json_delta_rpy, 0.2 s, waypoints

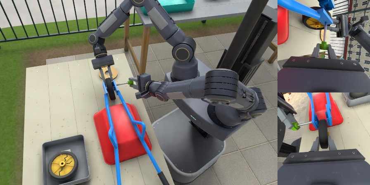R 437 -343 809, 19 80 -57, 93 -33 -15, 27. L 354 -243 836, 16 -87 -46, -15 -48 86, 26. Base. Camera 787 340 1652, -40 -48 -78, -81 58 6

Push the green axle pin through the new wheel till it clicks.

{"right": {"position": {"x": -3.1, "y": -9.4, "z": 4.0}, "grip": 0.00}, "left": {"position": {"x": -0.1, "y": 0.0, "z": 0.1}, "grip": 0.00}, "base": {"forward": 0.0, "left": -0.1, "turn_left": 0.0}}
